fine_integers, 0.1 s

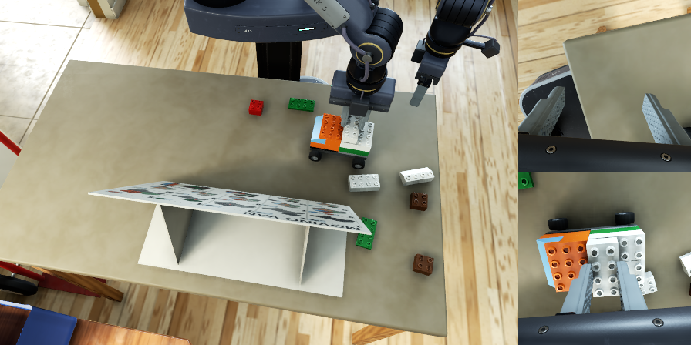R 432 143 111, 1 0 -100, 24 97 0, 25. L 313 319 72, 0 0 -100, 89 -45 0, 82. Base. Camera 895 -20 773, -47 -5 -88, 0 100 -5
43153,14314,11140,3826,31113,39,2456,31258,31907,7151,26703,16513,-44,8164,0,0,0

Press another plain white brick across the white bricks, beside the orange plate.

43090,14252,10172,3825,31157,-2,1369,31275,31913,7137,26703,16514,-43,8165,5,9,4
